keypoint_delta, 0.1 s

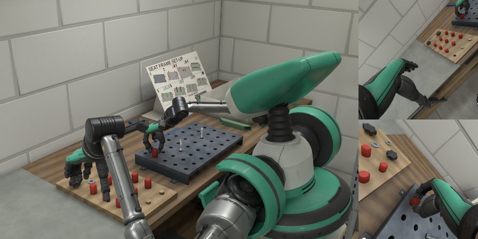R -89 725 1387, 1 100 6, -89 -2 46, 20, tips 15 29 124, 24 62 125, 5 66 126, -10 43 56, -22 42 51. L -200 535 832, 0 100 0, 62 0 -78, 96, tips 15 12 123, 21 -106 124, 4 -106 125, -13 -107 122, -28 -104 102. Base. Camera 804, 0 40 92, 100 -1 0

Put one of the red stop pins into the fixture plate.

R498470493510501495488500506t500491500i500511500m500508499r500498503l500499503 L500500500 B500500500
